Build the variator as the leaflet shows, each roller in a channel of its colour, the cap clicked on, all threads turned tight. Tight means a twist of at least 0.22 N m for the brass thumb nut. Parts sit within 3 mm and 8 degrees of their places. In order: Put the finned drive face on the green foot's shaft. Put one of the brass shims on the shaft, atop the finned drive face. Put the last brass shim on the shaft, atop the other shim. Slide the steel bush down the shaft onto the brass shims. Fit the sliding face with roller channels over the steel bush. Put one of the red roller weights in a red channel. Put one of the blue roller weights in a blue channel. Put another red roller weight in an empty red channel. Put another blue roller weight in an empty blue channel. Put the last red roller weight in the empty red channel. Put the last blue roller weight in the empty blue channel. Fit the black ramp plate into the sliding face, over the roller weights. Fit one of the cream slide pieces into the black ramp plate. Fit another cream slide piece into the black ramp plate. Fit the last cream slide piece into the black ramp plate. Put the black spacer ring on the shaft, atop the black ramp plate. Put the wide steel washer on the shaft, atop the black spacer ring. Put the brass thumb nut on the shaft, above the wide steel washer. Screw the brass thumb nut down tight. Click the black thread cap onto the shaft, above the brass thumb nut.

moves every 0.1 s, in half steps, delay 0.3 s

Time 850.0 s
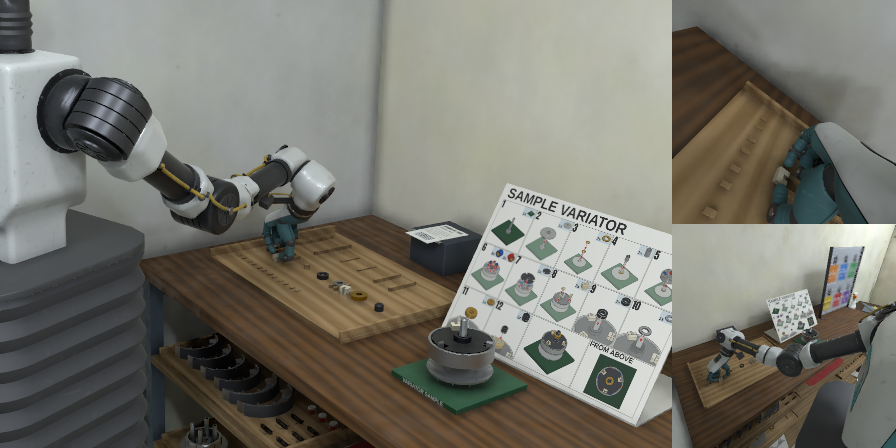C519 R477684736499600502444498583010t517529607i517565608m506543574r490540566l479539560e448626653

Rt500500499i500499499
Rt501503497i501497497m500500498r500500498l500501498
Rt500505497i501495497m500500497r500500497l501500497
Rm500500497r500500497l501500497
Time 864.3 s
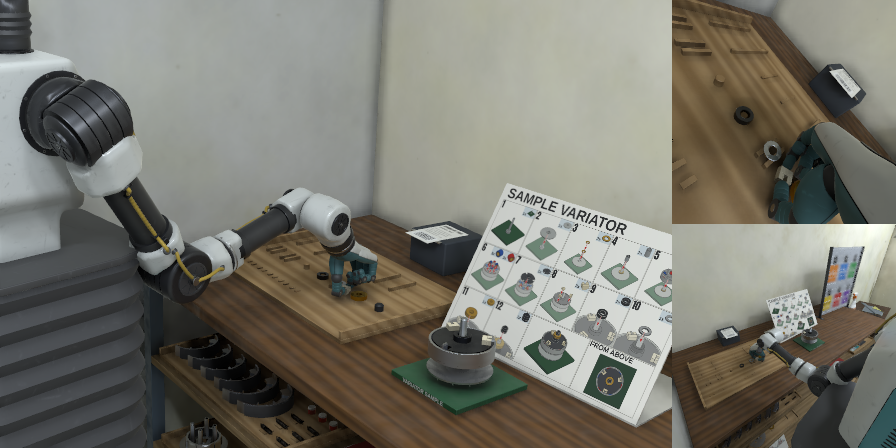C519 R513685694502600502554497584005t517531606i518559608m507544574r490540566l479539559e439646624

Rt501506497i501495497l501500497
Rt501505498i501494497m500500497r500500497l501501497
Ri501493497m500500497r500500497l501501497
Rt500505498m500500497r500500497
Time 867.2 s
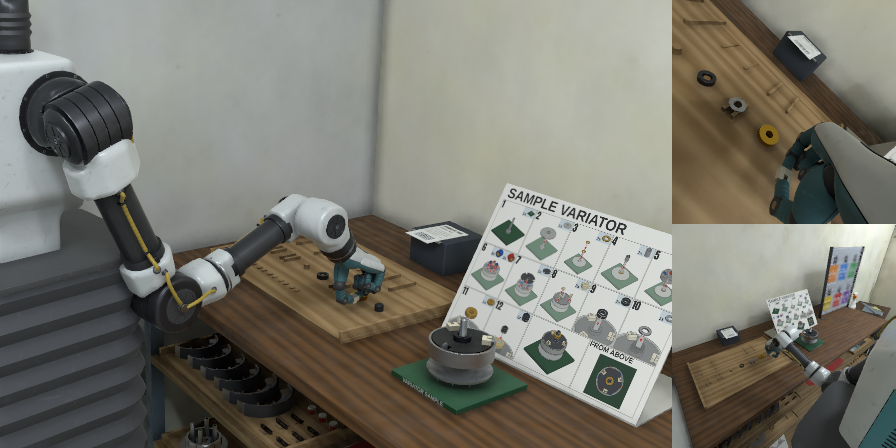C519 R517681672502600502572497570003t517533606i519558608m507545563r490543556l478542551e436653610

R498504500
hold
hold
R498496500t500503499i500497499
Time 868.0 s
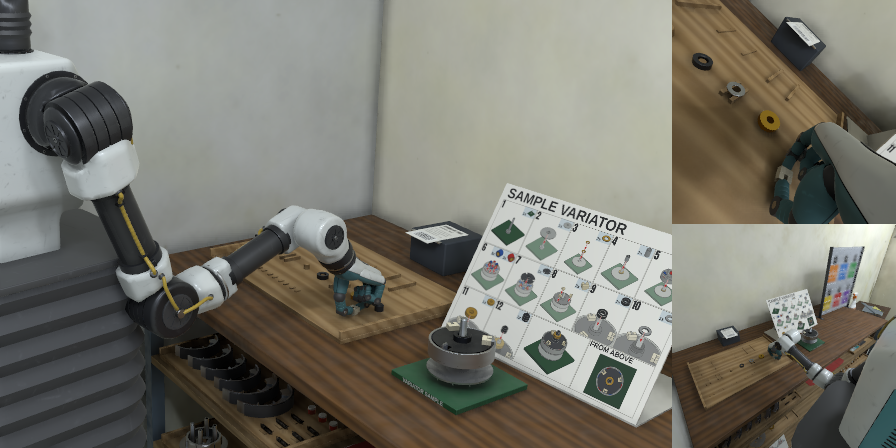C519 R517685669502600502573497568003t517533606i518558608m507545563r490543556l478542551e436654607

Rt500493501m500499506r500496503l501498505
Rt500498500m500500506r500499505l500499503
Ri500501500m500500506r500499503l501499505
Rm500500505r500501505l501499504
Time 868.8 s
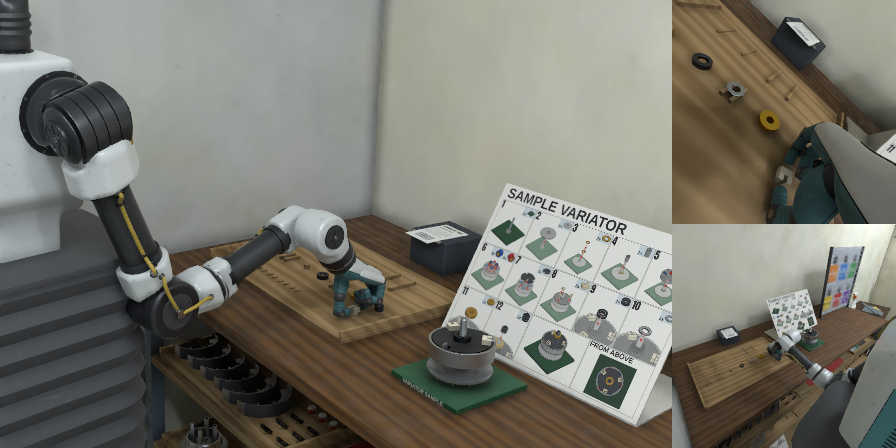C519 R517685669502600502573497568015t517526607i518568607m507544573r490541563l479539558e436654607

Rr500499501
Rr500499501
R498492500500502500500
R500478498502506498500
R502460496502512498500
R507456488504532494500
R515460481505552490500
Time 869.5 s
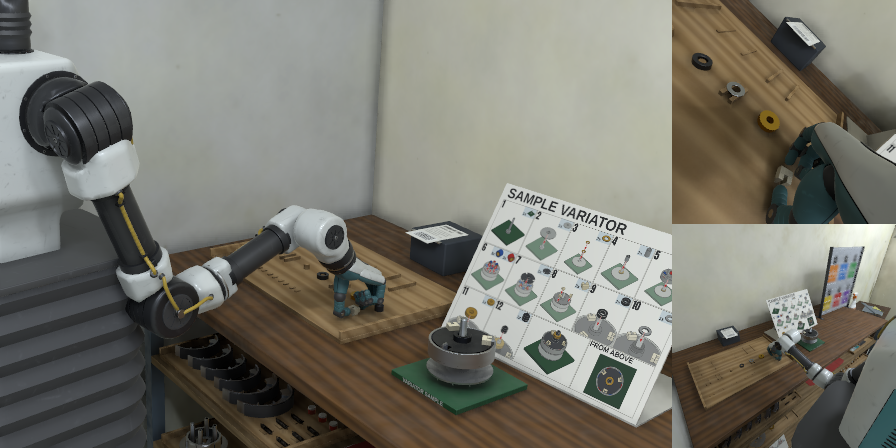C519 R517685669502600502574497568014t517526607i518568607m507544574r490540566l479539559e436654607

R518470477503570490500
R519474479501578492500t499498500i499502501
R515476487494580504500
R512476495491578515500t500498500
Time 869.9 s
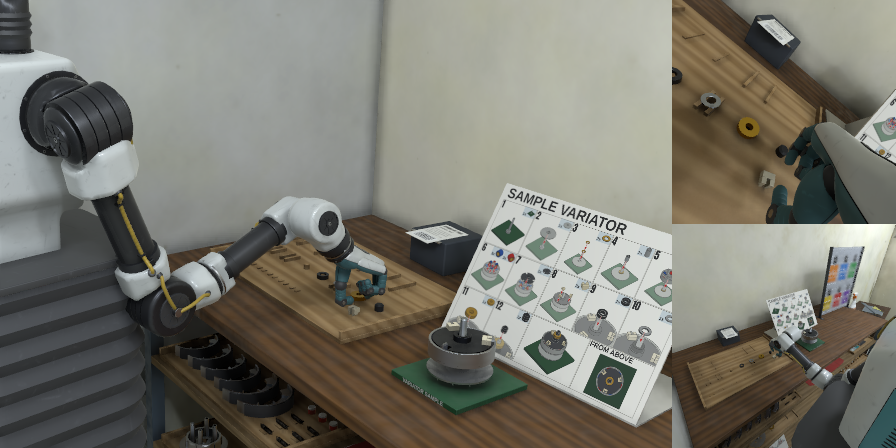C519 R520677667507600503588492546014t517526607i518568607m507544574r490540566l479539559e432654611

R504472502492580524500
R493472508499580522500
R481470513501580510500
R473472518502578498500
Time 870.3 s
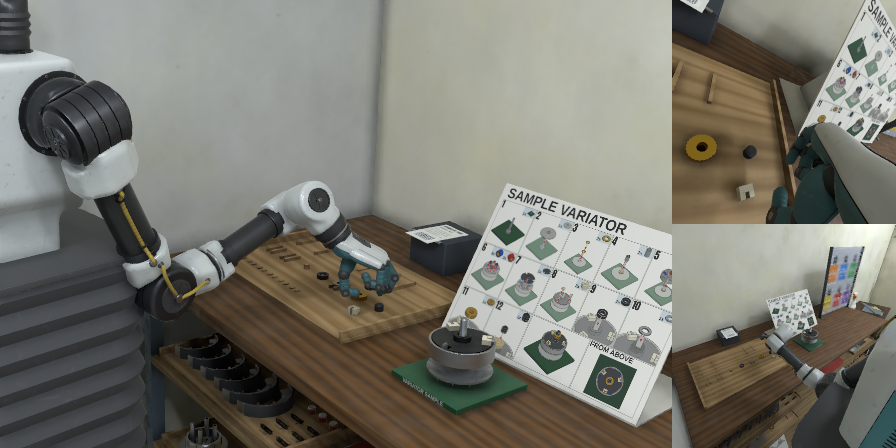C519 R523673664503600497600497495017t517524607i517570608m507544574r490540566l479539559e437648622

R466484522499570490500
R471500520497560486500
R479524515497540490500
R489538507498520494500
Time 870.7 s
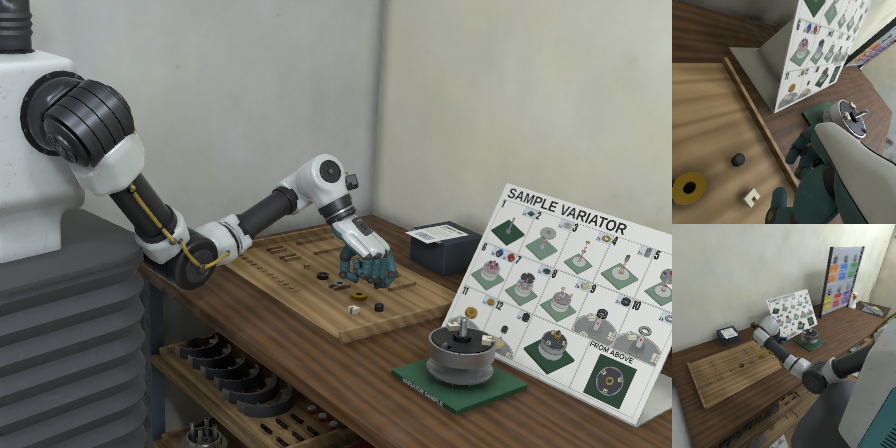C519 R520669666495600499587504450017t517524607i517570608m507544574r490540566l479539559e440641631

R496530502
hold
R498498500
hold
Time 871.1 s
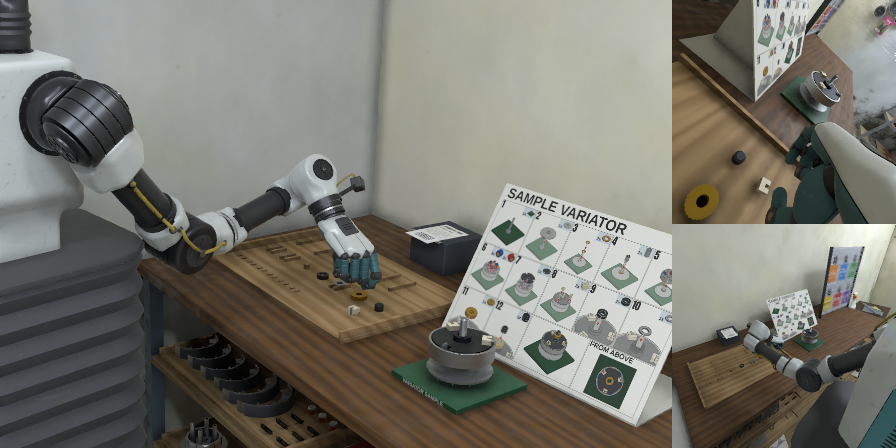C519 R516672669502600498568497427017t517524607i517570608m507544574r490540566l479539559e439638636

hold
R496516500500494500500
R494534498500490500500
R494546496500490500500
R496542498t501505500i501494500
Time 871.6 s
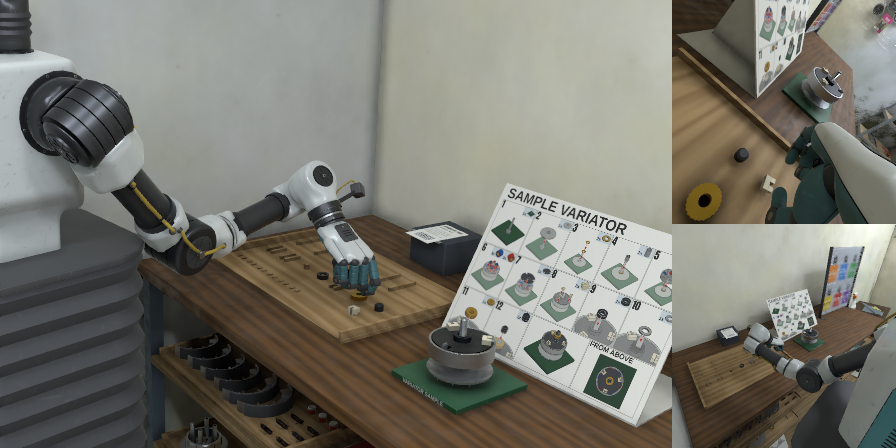C519 R516674669502600498568497426017t517524607i517570608m507544574r490540566l479539559e439638635

R496530500
R498516502t500504500i501494500
Rt500502500i501494500
R498498500i501494500
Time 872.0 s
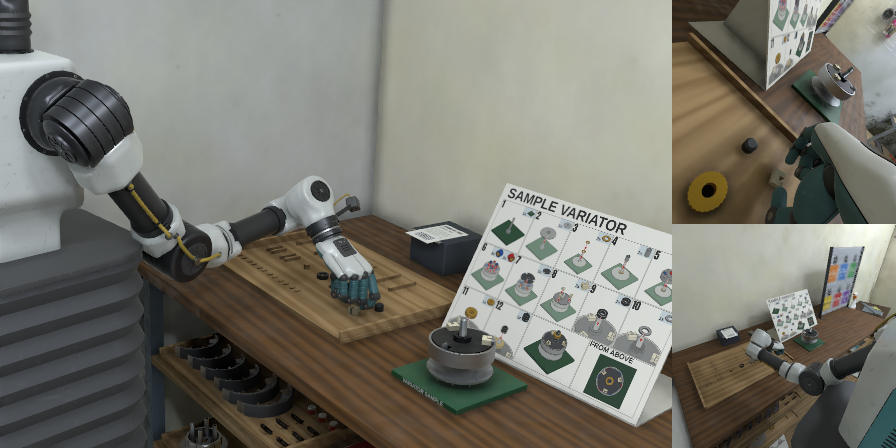C519 R516682669502600498571497430016t517525607i517568608m507544574r490540566l479539559e438641633

Rt500502500i501494500
Rt500499499i500499499
Rt500502498i500498498m500500499r500500499l500500499
Rt500505497i500496496m500500497r500500497l500500497
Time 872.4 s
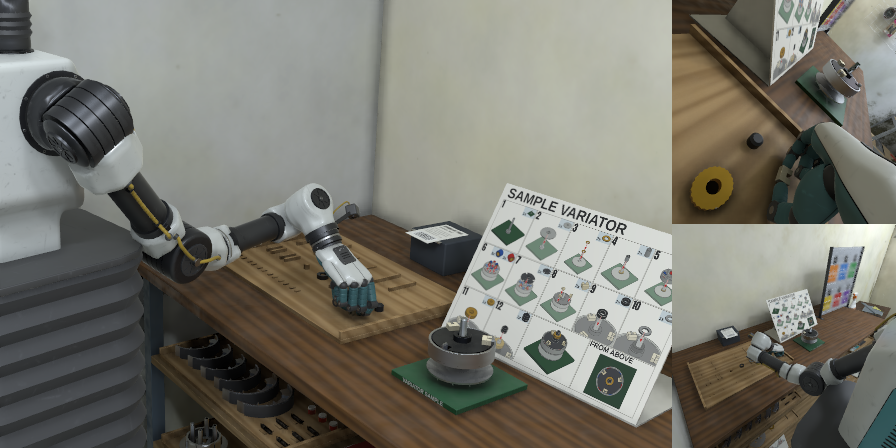C519 R516685669502600498571497430008t518529607i518560609m507544574r490540566l479539559e438641633

Ri501495497l501500497
Rt500506498i501493497m500500497r500500497
Rm500500497r500500497l501501498
Rt500504498m500500497l500501498
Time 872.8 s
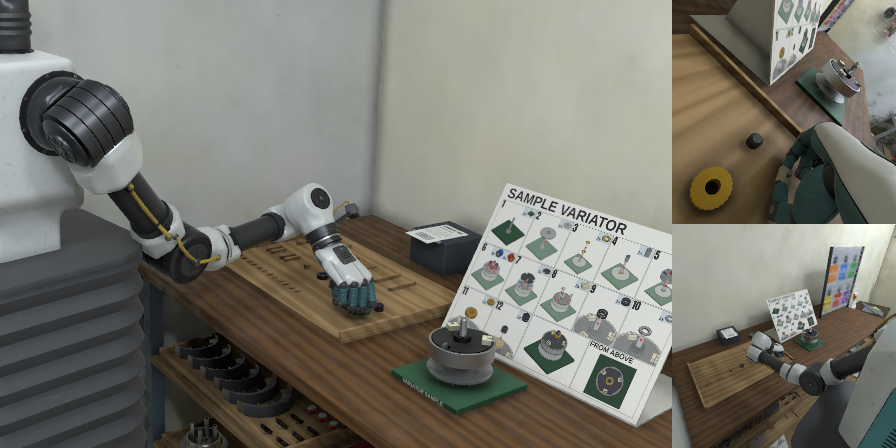C519 R516685669502600498571497430006t518531606i518559607m507544572r490540564l478539557e438641633

Rm500500497r500500497l500500498
Rm500500497l500500498
Rm500500497r500501497l500501498
hold
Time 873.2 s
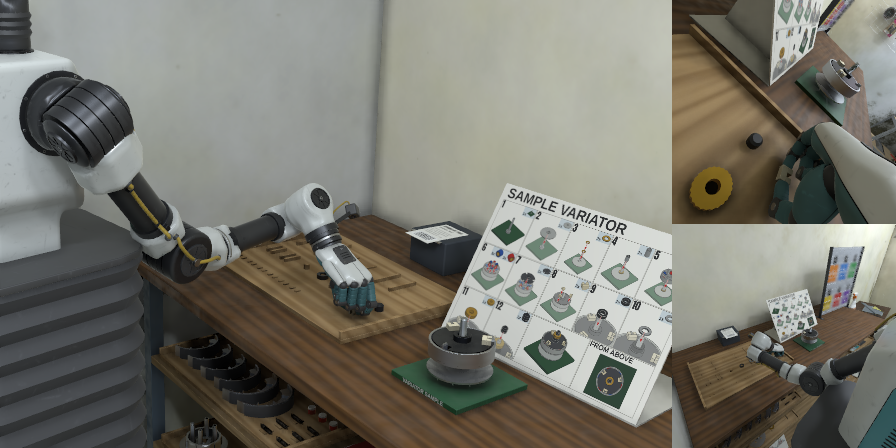C519 R516685669502600498571497430005t518532606i518560608m507544569r490540561l479540555e438641633

Rm500500497r500501498l500501498
R498486496
R503466490
R514450467500498500500m500501499r499501499
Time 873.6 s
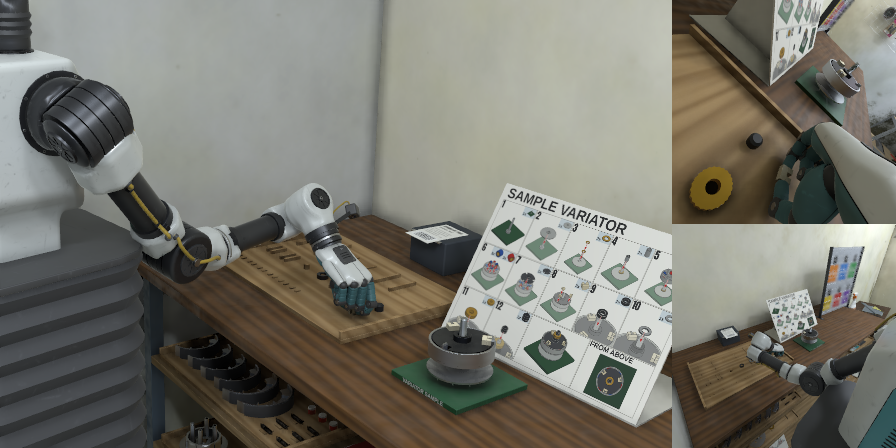C519 R516685669502600498571497430005t518532606i518560608m507544565r490541558l479541552e438641633

R532444434
R547448403
R555452389
R558454386
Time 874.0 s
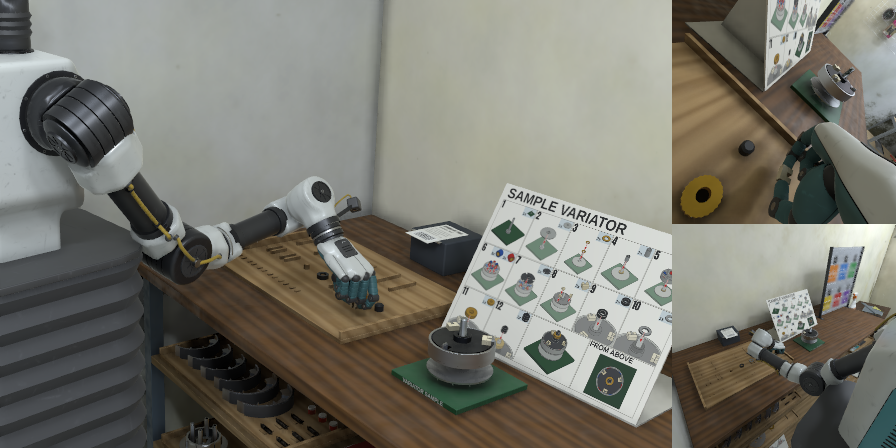C519 R518678665502600498572497431005t518532606i518560608m507545563r490542556l478541551e439642630

R556456385500498500500
R556456385
R558456384
R558454386
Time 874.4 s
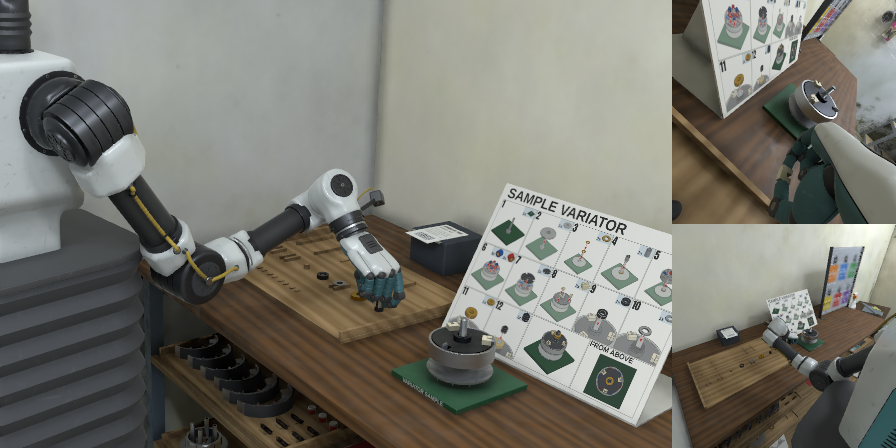C519 R528671646502600499572497431005t518532606i518560608m507545563r490542556l478541551e446646619

R558454386
R554460387498498500500
R551472397
R537494420
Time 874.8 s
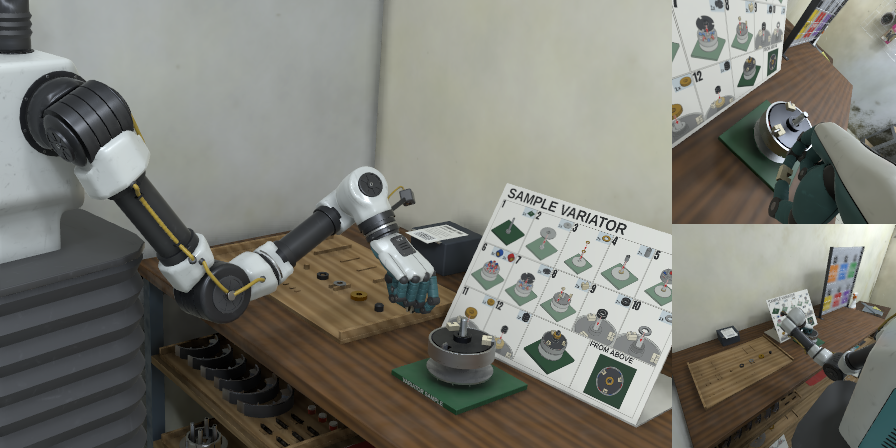C519 R542662621502600499573498432005t518532606i518560608m507545563r490542556l478541551e461645596

R521520453
R505528480
R500516496
hold
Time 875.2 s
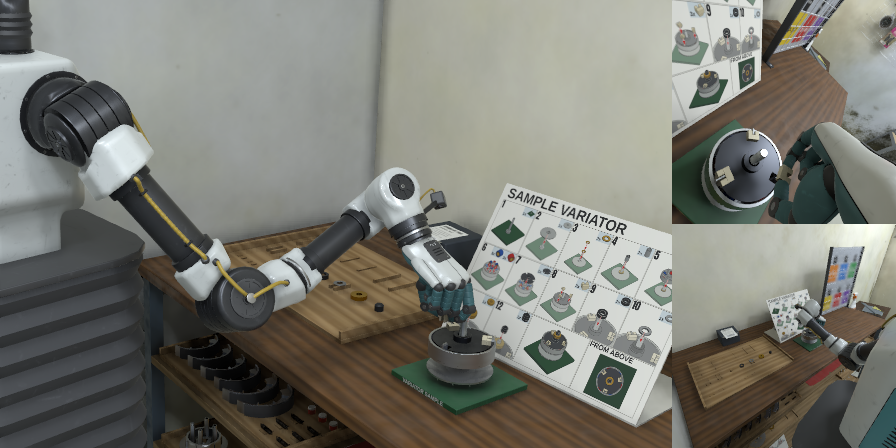C519 R551658603502600498574497432005t518532606i518560608m507545563r490542556l478541551e468641583

hold
hold
R494502504500504500500
R490506505500508500500
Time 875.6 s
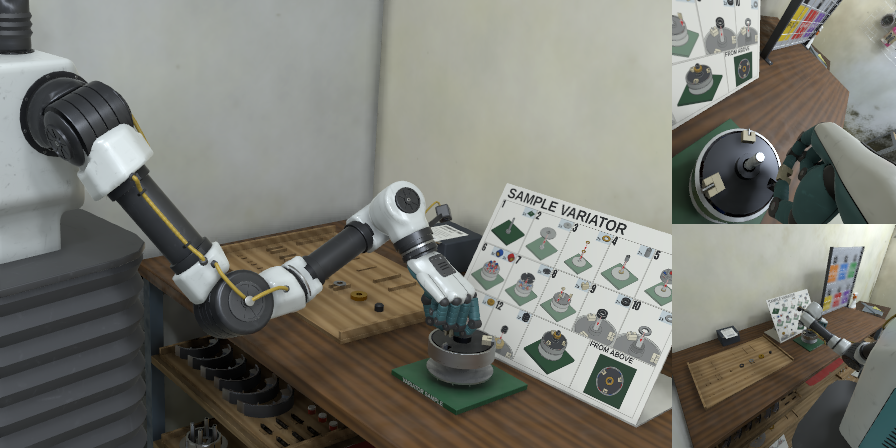C519 R552662601502600498574497432005t518532606i518560608m507545563r490542556l478541551e467642580

R492510505
R496510504
R498512500
R496512500
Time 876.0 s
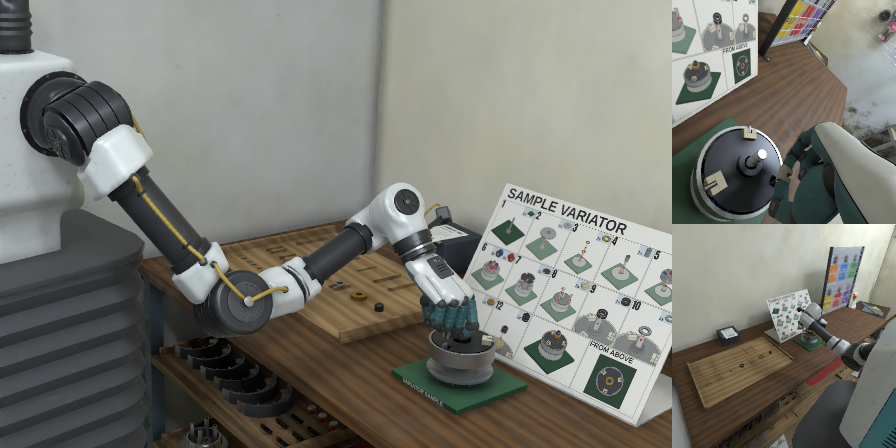C519 R551663601502600498571497430005t518532606i518560608m507545563r490542556l478541551e467642581

R496508498
R496506500
R496504500
R496506500
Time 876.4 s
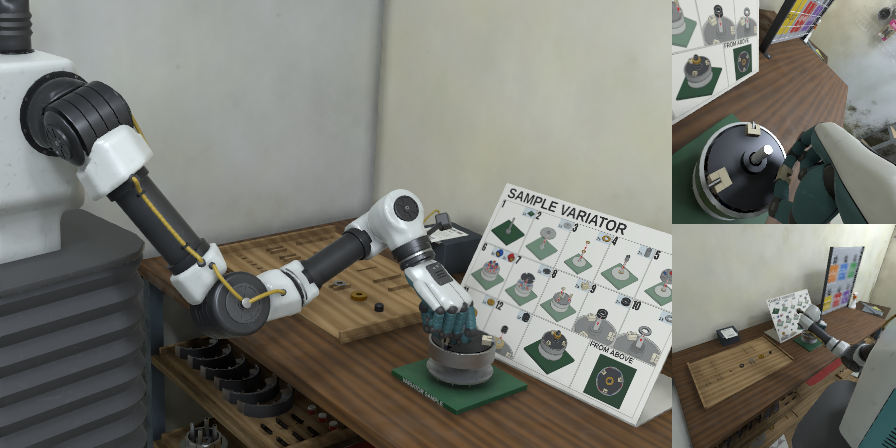C519 R551667601502600498571497430005t518532606i518560608m507545563r490542556l478541551e465643581

hold
R498500502
hold
hold
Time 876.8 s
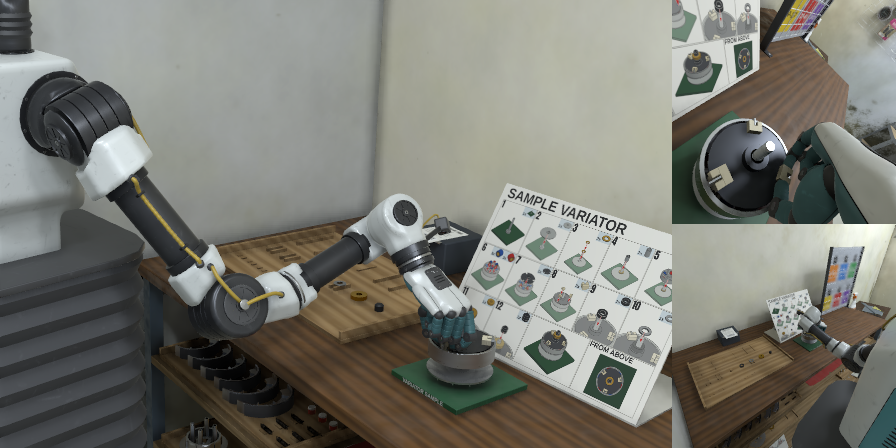C519 R551668601502600498571497430005t518532606i518560608m507545563r490542556l478541551e465643581

R498496500
R496496504500510500500
R491496509500526500500
R491496511500530500500
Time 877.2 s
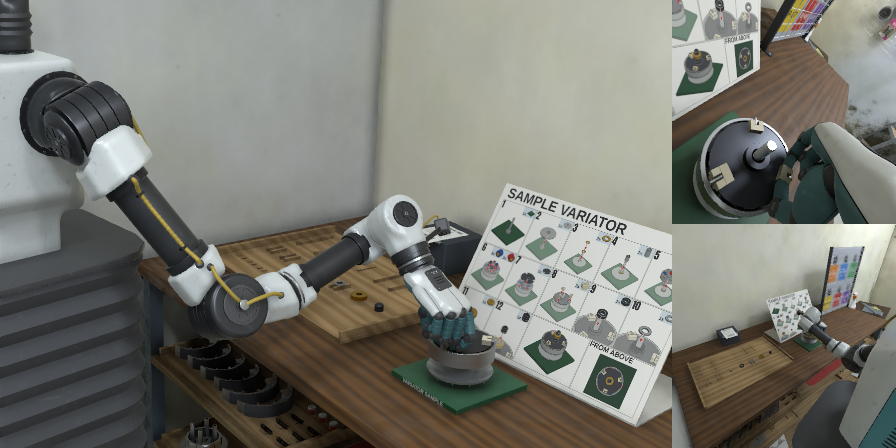C519 R551668601502600498571497430005t518532606i518560608m507545563r490542556l478541551e465643581

hold
R496498502500506500500
hold
hold
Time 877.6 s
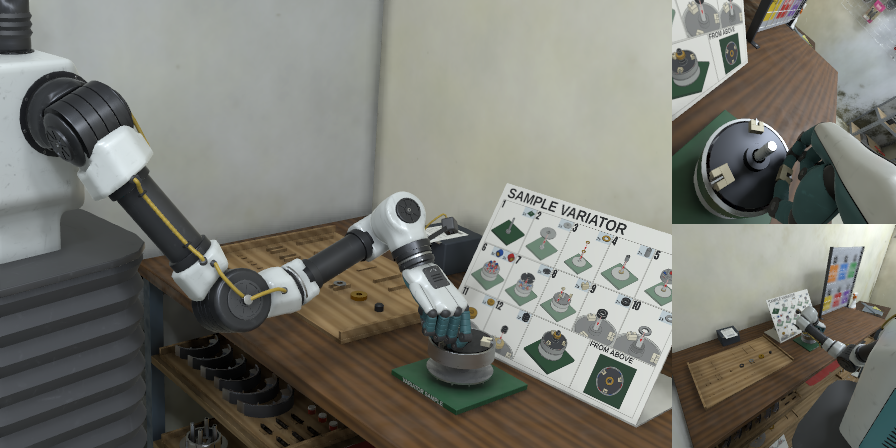C519 R550668603501600498560497420005t518532606i518560608m507545563r490542556l478541551e466643587

R498496500t499502499i501494497r500501500
Rt500501500i501498499
Rt500499500i500501500r500499500
Rt500496501i499503500r500499500
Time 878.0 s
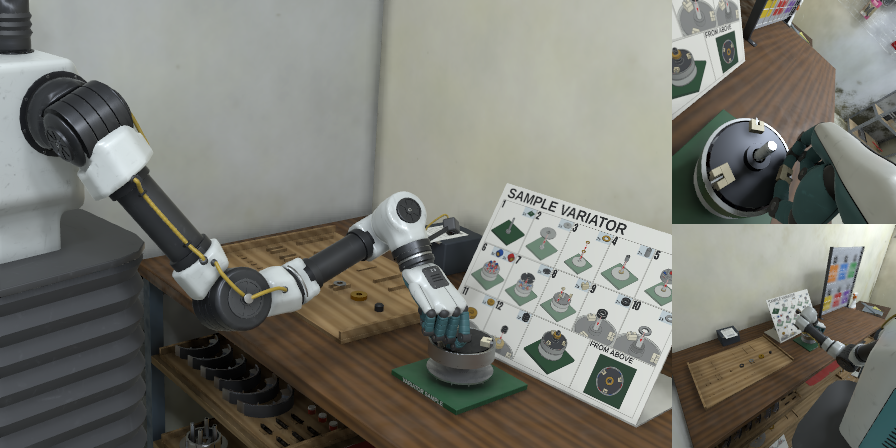C519 R550668603501600498559498420005t518532606i518560608m507545563r490542556l478541551e466643587

Rt500495501i499505500
Rt499493500i499508499m500499505r500500503l500500503
Rt499493499i499506499m500499506r500499504l500499503
Ri500502500m500500506r500499507l501498506
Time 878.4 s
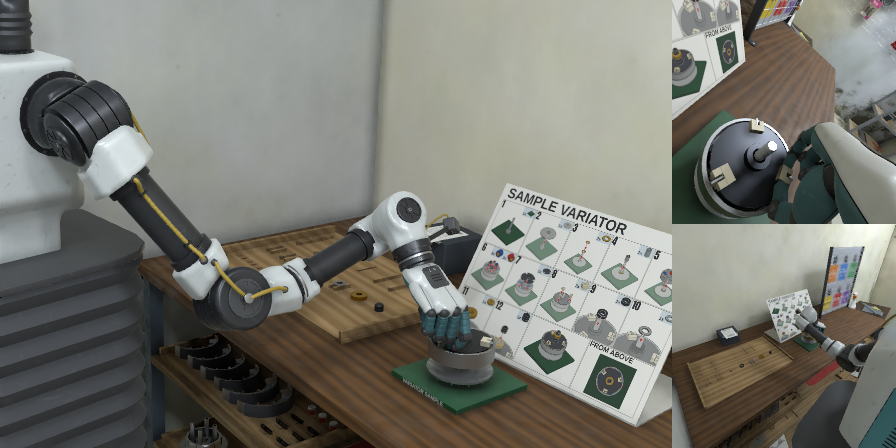C519 R550668603501600498559498420009t518529607i518562608m507545563r490541556l478541551e466643587

Rm499500506
Ri500499500m499500505r500500504l500500503
Rt500503500m500500504r500500503l500500503
Ri500497499m500500501r500500501l500500502
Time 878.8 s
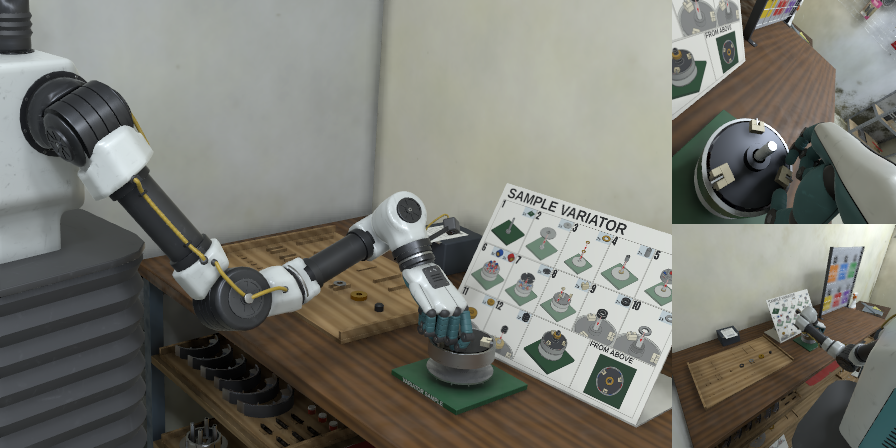C519 R550668603501600498559498420019t517522606i517569608m507544569r490540562l479540556e466643587

Rt500506499i501494498m500500498r500500498l501500499
Rt500508498i501492497m500500497r500500497
Rt500501500i499503501m500500501r500500501l500500501
Rt500498501i499505502l500500502
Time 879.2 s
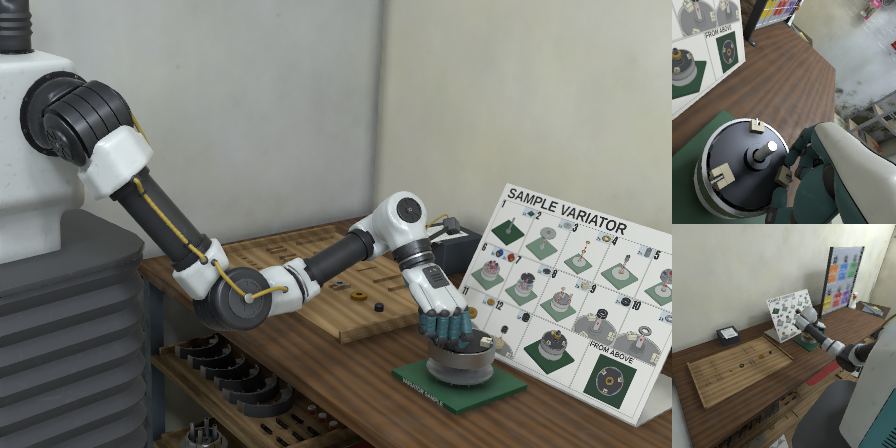C519 R550668603501600498559498420014t517525606i518565607m506544573r490540565l479539559e466643587

R496484502
R496466504500498498500m500500501
R489456521500488498500
R477460547502472498500l500499500
